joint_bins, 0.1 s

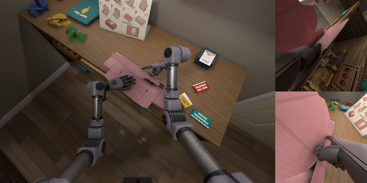R joints 38 -8 81 25 -112 -24, 553 -114 913, -42 7 -91, 64 73 -24, 1, tips 43 78 85, 31 148 91, 5 40 64, -11 38 59, -27 36 54. L joints 13 -1 97 49 -81 -64, 522 105 814, 19 -29 -94, -34 88 -34, 31, tips 55 -104 74, 30 -145 95, 5 -154 101, -20 -144 98, -44 -120 88. Torso joints 519. Base. Head 0 69. Camera 216 0 1526, 36 0 -93, 0 -100 0

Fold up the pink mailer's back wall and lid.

125 121 128 112 129 124 2 127 130 126 128 126 130 128 128 128 128 128 128 128 128 128 128 128 128 128 128 128 41 128 128 128 128 128 128 128 128 128 128 128 128 128 128 128 128 128 128 128 128 128
